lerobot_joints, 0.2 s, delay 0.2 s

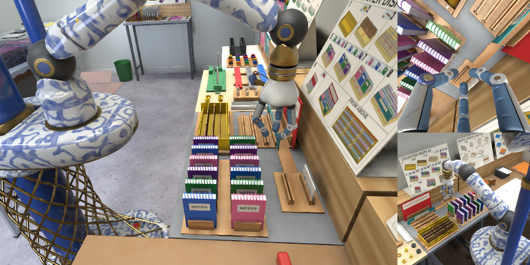R joints -8 54 -30 67 27 66 -29, 638 -75 143, -1 1 -100, 99 12 -1, 24, tips 0 -20 147, 17 10 147, -17 10 146. Torso joints 575. Base. Camera 498 -624 507, -9 83 -55, 100 6 -6
{"j1.pos": -8.3, "j2.pos": 53.9, "j3.pos": -29.9, "j4.pos": 67.4, "j5.pos": 26.5, "j6.pos": 65.8, "j7.pos": -28.9, "grip.pos": 17, "thumb_x.pos": 0.0, "thumb_y.pos": -20.1, "thumb_z.pos": 146.6, "index_x.pos": 17.4, "index_y.pos": 10.0, "index_z.pos": 146.6, "middle_x.pos": -17.5, "middle_y.pos": 10.2, "middle_z.pos": 146.2, "t1.pos": 574.7, "forward.pos": 0.0, "left.pos": 0.0, "turn_left.pos": 0.0}

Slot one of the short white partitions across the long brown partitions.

{"j1.pos": -6.0, "j2.pos": 58.9, "j3.pos": -31.8, "j4.pos": 65.4, "j5.pos": 30.3, "j6.pos": 63.7, "j7.pos": -24.9, "grip.pos": 17, "thumb_x.pos": 0.0, "thumb_y.pos": -20.2, "thumb_z.pos": 146.5, "index_x.pos": 17.3, "index_y.pos": 9.6, "index_z.pos": 146.9, "middle_x.pos": -17.6, "middle_y.pos": 10.3, "middle_z.pos": 146.2, "t1.pos": 574.6, "forward.pos": 0.1, "left.pos": 0.0, "turn_left.pos": 0.0}
